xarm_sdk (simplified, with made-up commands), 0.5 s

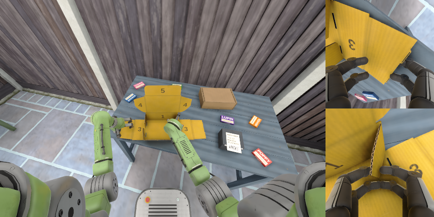R 548 -81 792, 55 -12 -83, -37 -92 -12, 0, tips 18 -8 130, 18 7 128, -18 6 128, -18 -5 128. L 529 250 802, 33 -24 -91, -24 91 -33, 49, tips 19 33 132, 18 -31 131, -18 -31 131, -18 31 129. Base. Head 0 52. Camera 104 2 1552, 62 0 -79, 0 -100 0
right.set_servo_cartesian([547.6, -80.5, 792.2, -172.1, -33.2, -26.5])
right.set_gripper_position(0)
right.move_thumb(18.5, -8.3, 130.2)
right.move_index(18.4, 7.5, 128.5)
right.move_middle(-18.4, 5.8, 128.4)
right.move_ring(-18.4, -4.6, 128.2)
left.set_servo_cartesian([529.3, 249.9, 802.1, -160.2, 14.3, -160.0])
left.set_gripper_position(328)
left.move_thumb(18.9, 33.3, 132.1)
left.move_index(18.4, -31.4, 130.9)
left.move_middle(-18.4, -31.4, 130.7)
left.move_ring(-18.4, 30.8, 129.3)
base.move(0.0, 0.0, 0.0)
head.move(0.0, 52.0)

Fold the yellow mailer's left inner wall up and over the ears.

right.set_servo_cartesian([544.9, -81.0, 778.0, -172.3, -32.4, -25.9])
right.move_thumb(18.4, 5.6, 120.0)
right.move_index(18.4, -13.4, 115.4)
right.move_middle(-18.4, -12.0, 115.4)
right.move_ring(-18.4, 12.7, 115.3)
left.set_servo_cartesian([526.0, 232.9, 816.4, -156.9, 3.1, -169.7])
left.set_gripper_position(309)
left.move_thumb(18.0, 30.3, 130.1)
left.move_index(18.4, -31.7, 131.0)
left.move_middle(-18.4, -31.6, 131.2)
left.move_ring(-18.4, 27.5, 130.6)
